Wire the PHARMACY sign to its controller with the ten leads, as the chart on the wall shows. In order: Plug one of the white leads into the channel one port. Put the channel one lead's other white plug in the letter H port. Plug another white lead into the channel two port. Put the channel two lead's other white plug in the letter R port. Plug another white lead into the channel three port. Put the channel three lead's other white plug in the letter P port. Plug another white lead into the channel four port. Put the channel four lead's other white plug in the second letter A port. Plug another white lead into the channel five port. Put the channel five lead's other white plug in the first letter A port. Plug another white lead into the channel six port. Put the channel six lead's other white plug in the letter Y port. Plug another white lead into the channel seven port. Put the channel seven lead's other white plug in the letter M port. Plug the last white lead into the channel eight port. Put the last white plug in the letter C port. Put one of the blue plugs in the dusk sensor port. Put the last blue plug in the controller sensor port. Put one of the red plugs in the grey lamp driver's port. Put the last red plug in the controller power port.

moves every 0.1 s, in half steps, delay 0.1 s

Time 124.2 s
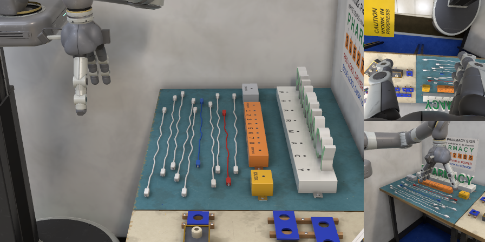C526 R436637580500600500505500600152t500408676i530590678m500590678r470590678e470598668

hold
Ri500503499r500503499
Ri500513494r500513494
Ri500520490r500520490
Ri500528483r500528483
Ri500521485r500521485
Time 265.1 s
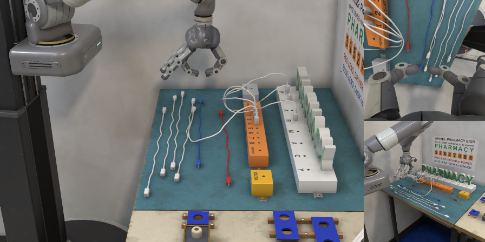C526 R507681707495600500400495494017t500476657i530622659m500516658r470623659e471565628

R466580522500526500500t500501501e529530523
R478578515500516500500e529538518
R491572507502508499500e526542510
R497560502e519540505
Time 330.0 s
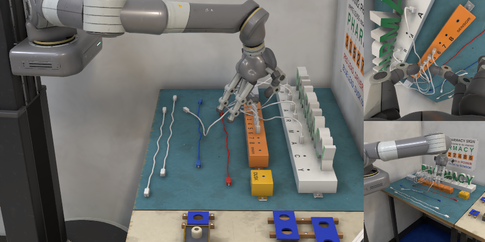C526 R551676648517595525412527461022t500477658i530624657m500521660r470624657e449594594

R490430520517506464500
R465452546507504479500
R446486568497502500500e486460501
R434514578487498516500e518442519
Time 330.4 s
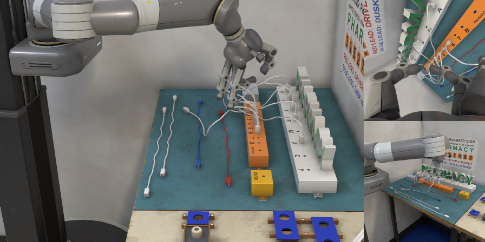C526 R548660655543584534421553469021t500477658i530624657m500521660r470624657e432594586

R430524579482496522500e536428533
R430524579481496525500e546426542
R428522577481496525500e557434552
R428524577481496525500e559440558
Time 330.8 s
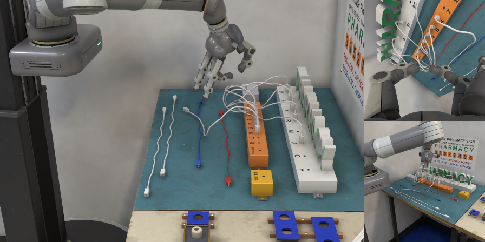C526 R532665672528593523415535462021t500477658i530624657m500521660r470624657e438579592

R430526576481496525500e564446564
R431528577482496522500e566454570
R433536576483496521500e569470571
R435546572485498520500e569488571
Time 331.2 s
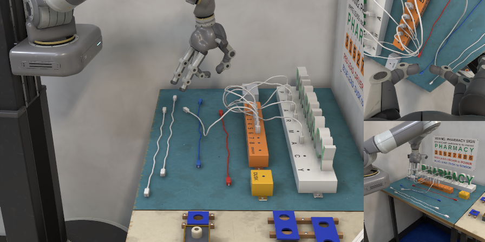C526 R516672689512599510411515456021t500477658i530624657m500521660r470624657e452567606

R436556568488498517500e566502568
R440562566490498513500e564512564
R444564562491498512500e564522564
R449568555493498511500e560532560
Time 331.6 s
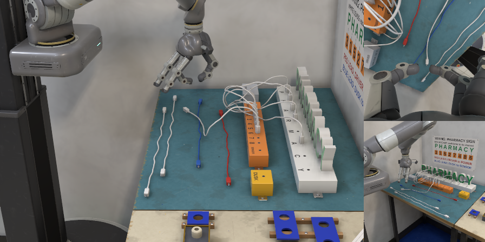C526 R502685704500600501411500454021t500477658i530624657m500521660r470624657e466567621

R463574540495498507500e551542549
R479576522e539550530
R492566509e527550515
R498552501500500500500
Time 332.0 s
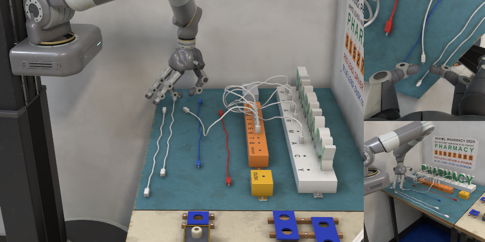C526 R495701711496600498412495453021t500477658i530624657m500521660r470624657e478576632

R500530500
hold
hold
R499498498
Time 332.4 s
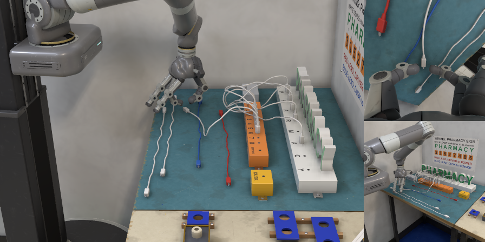C526 R495707711495600497412495454021t500477658i530624657m500521660r470624657e481581634

R500502500
R500516500500498500500
R499530498
R499534498e508528501
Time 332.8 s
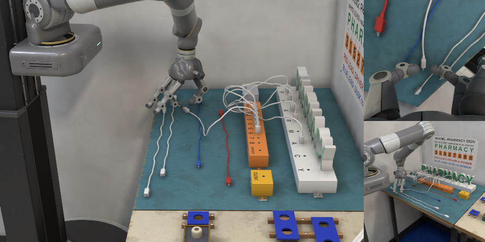C526 R495709711496600497412495453021t500477658i530624657m500521660r470624657e481582634

R500528500e507528499
R500516500e503512498
hold
hold
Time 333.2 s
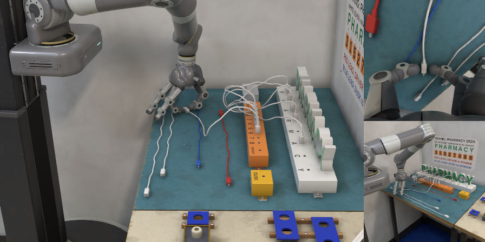C526 R495713711496600498412495453021t500477657i530624657m500521660r470624657e482587634

Rt500503501m500496500
hold
Rt500503501m500495500
Rt500503501m500495501
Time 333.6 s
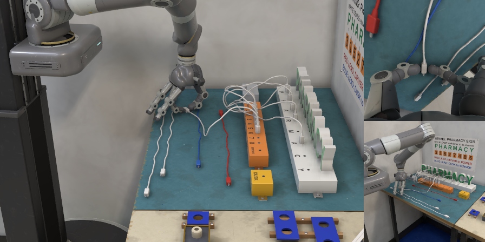C526 R495713711496600498412496453017t500479657i530624657m500519660r470624657e482587634

Rt500503501
Rt500503501m500495500
Rt500499500m500498499
Rt500501499i500498502m500495497r500497503
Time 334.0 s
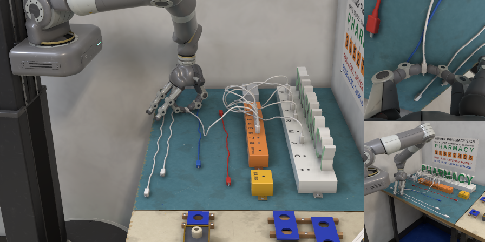C526 R495713711496600498412496453010t500481658i530624657m500514661r470624657e482586634

Rt500503498i500495505m500493496r500494505
Ri500493506r500493506
R497494500i500492506r500492506
R497476500i500492506r500492506
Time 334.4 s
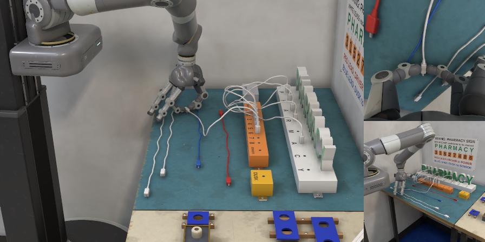C526 R495713711496600498412495453009t500481657i530619662m500513660r470619662e482587634

R507452499i500492506r500492506e488466494
R517430499501504502500i500492505r500492505e480454490
R523416497501508502500i500492505r500492505e475444491
R529410498498508501500i500492505r500492505e474442493
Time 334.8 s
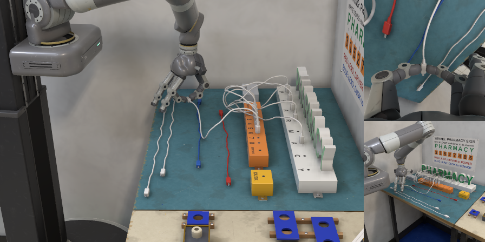C526 R497701711496600498411495455009t500481657i530609669m500513660r470609669e480579633

R534410498498510501500i500492505r500492505e475446497
R542412498500516500500i500492504r500492504e474450500
R559430497500526500500i500493503r500494503e483462508
R583458496498540501500t500503499i500495502r500495502e502484519
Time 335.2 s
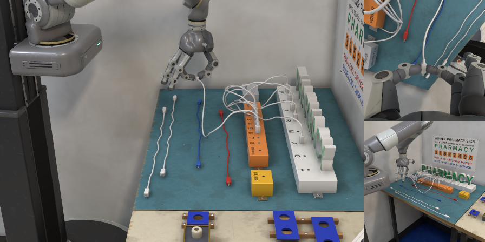C526 R506682710496600498407496465009t500481657i530599674m500513660r470599674e474567632

R600480495500552503500i500496502r500496502e516500530
R605492494500556500500e520508532
R603492495499554498500e524514534
R603492495499554498500
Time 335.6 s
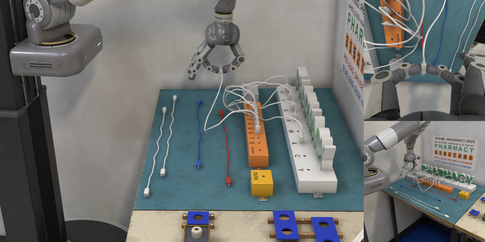C526 R527677709494600500400494503009t500481657i530595676m500513660r470595676e476566637

R603502495502554499500
R597512494500548497500
R577530495499536498500
R549554497499518498500
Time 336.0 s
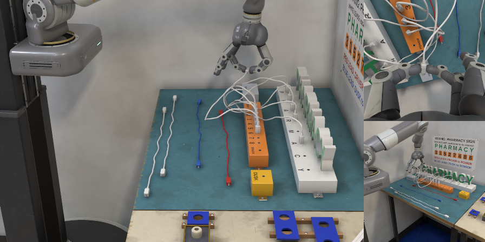C526 R547678708494600502407494537009t500481657i530594676m500513660r470594677e482571647

R532570498e522558508
R523574497e519558505
R519570498
R516560500
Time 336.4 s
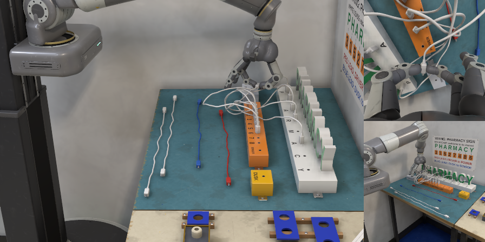C526 R556691708494600502411493545009t500481657i530594677m500513660r470594677e488583651

R510542500
R506516498
hold
hold
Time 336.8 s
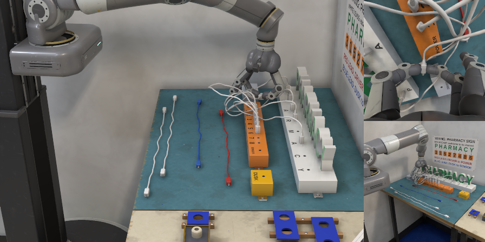C526 R558700707495600502411494545009t500481657i530594677m500513660r470594677e490590653

hold
hold
hold
hold
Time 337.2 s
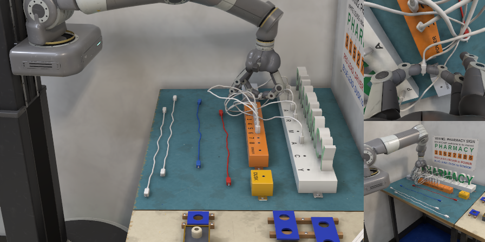C526 R558700708495600502411495544009t500481657i530594677m500513660r470594677e490589653

R500512500
R501524502
R502526503502500499500
R502520503505500496500
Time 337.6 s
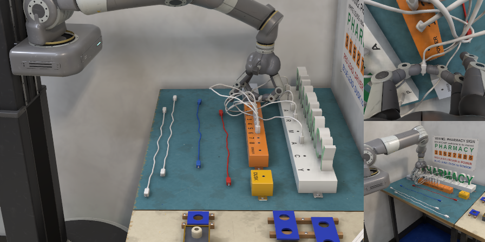C526 R559703708495600502411494544009t500481657i530594677m500513660r470594677e490591653

R499520498512500493500
R498520497521500491500
R497518492524500489500
R497512492526500487500
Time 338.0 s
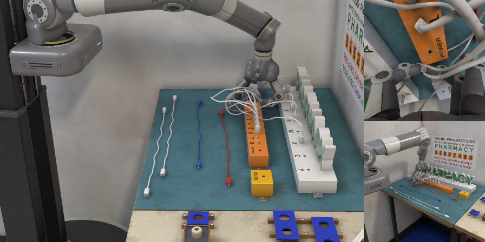C526 R559708708500599513410495544009t500481657i530594677m500513660r470594677e489593648

R495506494526500487500
R498500494523500490500
R499498496513500494500
hold
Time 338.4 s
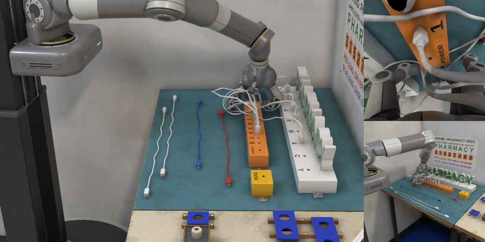C526 R558709708508595529410495543009t500481657i530594676m500513660r470594677e484596634

R499500498502500499500
R499500498
hold
hold
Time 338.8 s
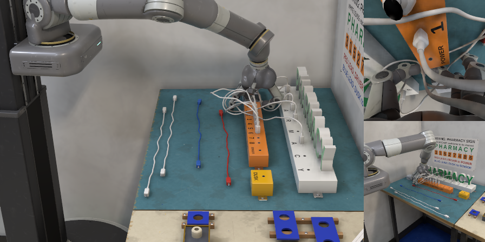C526 R558708708509595530410495543009t500481657i530594676m500513660r470594677e484597633

R497500500
R492500499 B503500500
R486500501e494500489 B507500500
R484500502 B509500500
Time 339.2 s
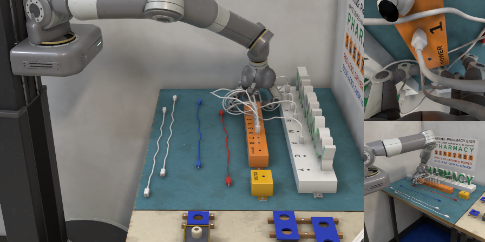C526 R558708708509595530410495543009t500481658i530594676m500513660r470594677e484596632

R483500501 B509500500
R486500501 B508500499
R493500501
hold
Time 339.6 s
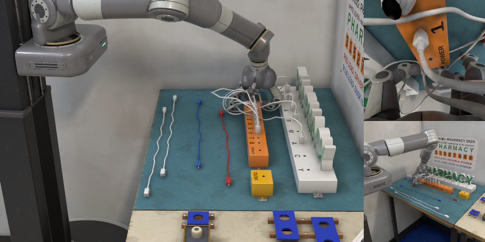C526 R559709707509595530410495543009t500481657i530595676m500513660r470594677e487596630

hold
hold
R500498500
R502484506t500508497i500505498m500488494r500505497
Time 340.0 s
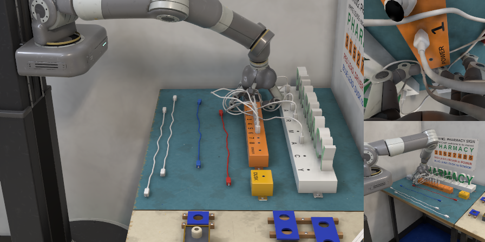C526 R559709707509595530410495543009t500481657i530595676m500513660r470594677e487595630

R506468513t500513493i500506497m500480488r500507497
R504442512t500517490i500503498m500475483r500504498
R502424506i500499500m500475483r500499500
R503414500t500516491i500497501r500496502
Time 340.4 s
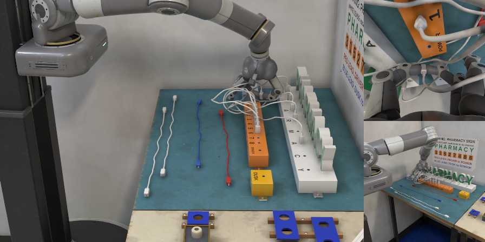C526 R559699709509595530410495543007t500482657i530599674m500512659r470600674e487591631

R498416497i500497502r500497502
R484434470500508503500r500497501e472456474
R472452438498516504500
R462468416497520505500
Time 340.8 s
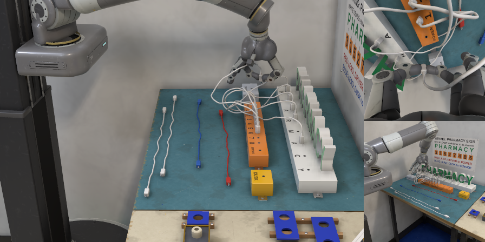C526 R557683705510595529412495547006t500483657i530596676m500512659r470595676e482579628

R457478409498522507500
R457484409496524508500
R455486408495524507500e443462461
R454486406495524507500
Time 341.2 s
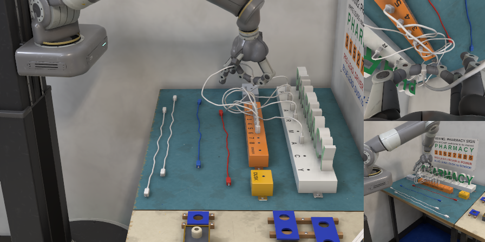C526 R549678688511596525421493560006t500483657i530595676m500512659r470594676e470568618

R457484407496524508500
R461484406496524508500
R468488405495522507500
R496492404497522505500e468492479
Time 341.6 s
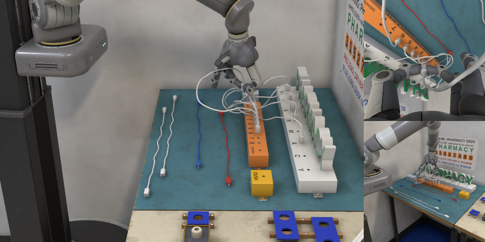C526 R539675667511597520434492574006t500483657i530595676m500512659r470594676e456559611

R524496405497522505500e489512483
R544502407495522507500e510524490
R553506412495520507500e522528495
R557506414497520505500
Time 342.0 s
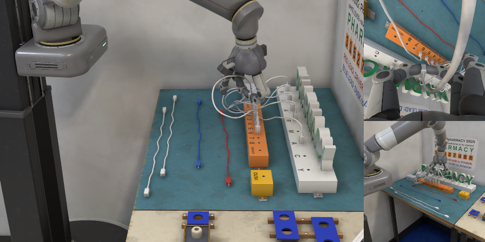C526 R543674645510598516448492585006t500483657i530595676m500512659r470594676e452561607

R557504414495520504500
R557504414495520504500
R557504414495520504500e528556493
R556506413494520502500e528566491
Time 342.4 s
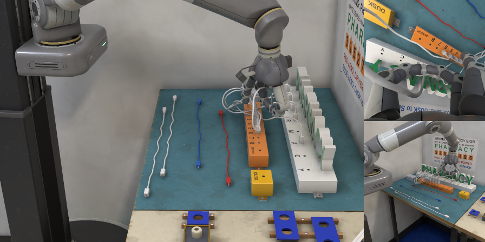C526 R557675624508599512463492593006t500483657i530595676m500512659r470594676e459568607

R556508413494518502500e534572498
R555512418496516501500e538578503
R552518423496514501500e544578514
R545524431496510501500e545572525
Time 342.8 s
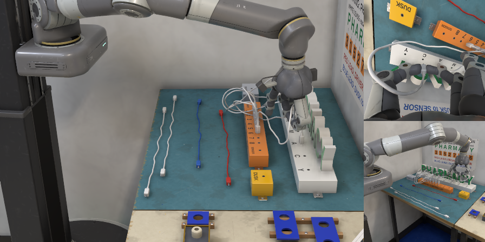C526 R569677605506599509476493597006t500483657i530595676m500512659r470594676e467585607

R539528443496508501500e544572534
R532534454497506500500e544568539
R517548474497504500500e527552527
R508558491
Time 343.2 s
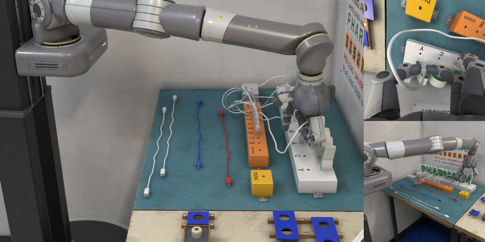C526 R575683593505600508481493598006t500483657i530595676m500512659r470594676e477602614

R504556499
R503546500
R503524500
hold
